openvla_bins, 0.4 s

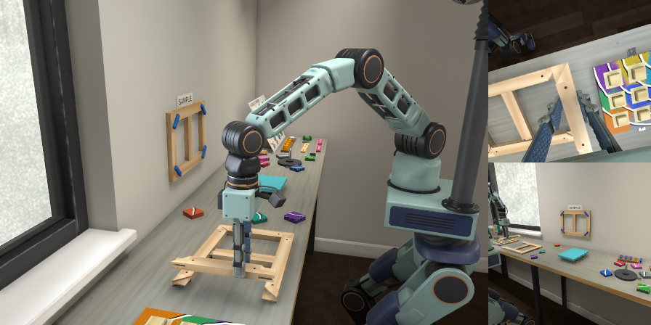R -4 222 876, -1 96 27, -25 26 -93, 33. Base. Camera 1362, 1 -96 -28

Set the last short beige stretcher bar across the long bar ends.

128 128 128 128 128 128 44 126 138 128
